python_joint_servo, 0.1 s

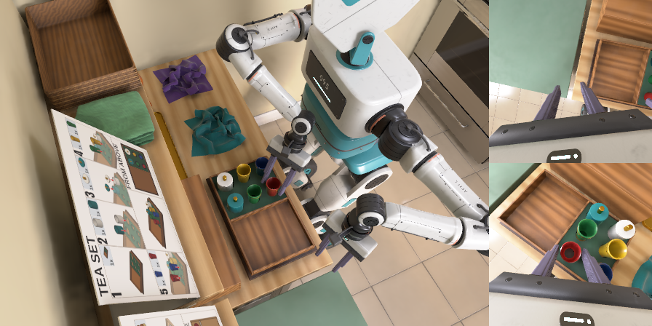R joints 104 -7 -111 117 -115 67 -76, 331 110 75, 39 21 -90, 47 -88 0, 59. L joints 94 103 -84 139 -96 88 -125, 314 412 159, 24 9 -97, 34 -94 0, 50. Torso joints 288. Base. Camera 674 583 1230, -22 -44 -87, -92 40 3
right.servo_j([1.816, -0.116, -1.939, 2.035, -2.013, 1.176, -1.329])
right.gripper.move(0.059)
left.servo_j([1.642, 1.800, -1.474, 2.419, -1.670, 1.542, -2.177])
left.gripper.move(0.050)
torso.move(0.288)
base.move(0.000, 0.000, 0.000)

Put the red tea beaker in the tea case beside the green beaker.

right.servo_j([1.824, -0.113, -1.930, 2.038, -2.002, 1.179, -1.334])
